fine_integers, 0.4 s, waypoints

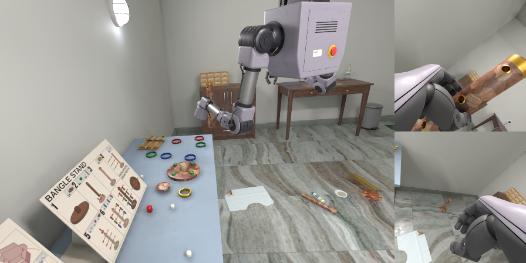R 516 -369 1103, 0 0 -100, 97 26 0, 23, tips 15 28 124, 22 65 126, 5 66 125, -11 40 66, -27 37 60. L 573 117 1035, 29 -96 -2, -96 -29 3, 33, tips 15 -22 124, 23 -70 125, 5 -71 125, -12 -43 56, -28 -40 51. Base. Camera -636 837 1380, 83 -42 -36, -47 -88 -7
51626,-36859,110255,19130,24917,-43,2291,1473,2758,12431,2210,6546,12551,500,6552,12522,-1132,4021,6596,-2700,3741,5958,57345,11730,103487,14564,-10384,13868,3337,1459,-2222,12394,2256,-7026,12540,500,-7092,12473,-1175,-4260,5587,-2773,-4006,5062,0,0,0

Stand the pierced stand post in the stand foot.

51633,-36851,110259,19129,24916,-36,2291,1479,2735,12434,2221,6563,12556,500,6569,12529,-1134,4040,6656,-2705,3760,6020,57351,11733,103501,14563,-10379,13868,1876,2074,-6420,10593,2061,-4728,11782,500,-4813,11482,-1160,-4223,5619,-2742,-3973,5083,-1953,1795,921
